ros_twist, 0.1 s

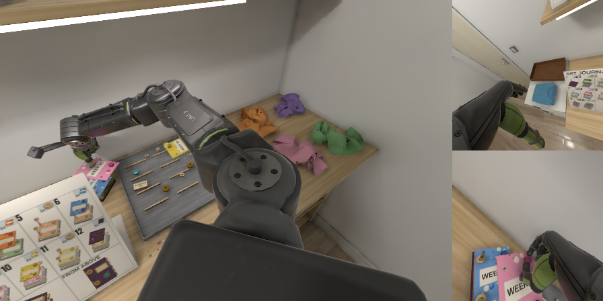R 639 -414 85, 0 2 -100, 86 -52 -1, 5, tips 18 32 107, 18 60 108, 7 45 64, -11 43 56, -22 41 51. L 497 222 524, 0 0 -100, -100 0 0, 96, tips 15 12 123, 21 -106 124, 4 -106 125, -13 -107 122, -28 -104 102. Base. Head -75 45. Camera 45 -80 622, 18 -69 -70, -97 -26 0

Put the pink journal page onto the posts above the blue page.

right_twist: {linear: {x: 0.027, y: 0.036, z: -0.005}, angular: {x: -0.12, y: 0.15, z: 0.00}}
right_gripper: {position: 0.000}
right_thumb: {thumb_x: 0.000, thumb_y: 0.000, thumb_z: 0.000}
right_index: {index_x: 0.000, index_y: 0.000, index_z: 0.000}
right_middle: {middle_x: 0.000, middle_y: 0.000, middle_z: 0.000}
right_ring: {ring_x: 0.000, ring_y: 0.000, ring_z: 0.000}
right_little: {little_x: 0.000, little_y: 0.000, little_z: 0.000}
left_twist: {linear: {x: 0.000, y: 0.000, z: 0.000}, angular: {x: 0.00, y: 0.00, z: 0.00}}
left_gripper: {position: 0.096}
left_thumb: {thumb_x: 0.000, thumb_y: 0.000, thumb_z: 0.000}
left_index: {index_x: 0.000, index_y: 0.000, index_z: 0.000}
left_middle: {middle_x: 0.000, middle_y: 0.000, middle_z: 0.000}
left_ring: {ring_x: 0.000, ring_y: 0.000, ring_z: 0.000}
left_little: {little_x: 0.000, little_y: 0.000, little_z: 0.000}
cmd_vel: {linear: {x: 0.000, y: 0.000}, angular: {z: 0.00}}
head: {pan: 0.00, tilt: 0.00}
